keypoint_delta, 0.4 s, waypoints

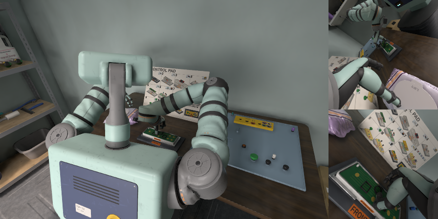R -69 544 680, 0 100 1, 48 -1 88, 18, tips 14 18 91, 14 61 92, 6 37 60. L -285 464 864, 0 100 0, -88 1 47, 81, tips 13 10 103, 18 -89 104, 3 -90 105. Base. Camera 1342, -5 52 85, 100 9 0

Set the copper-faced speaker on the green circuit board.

R500495501499499495503499503t500498500i500502500m500500502 L500500500 B500500500
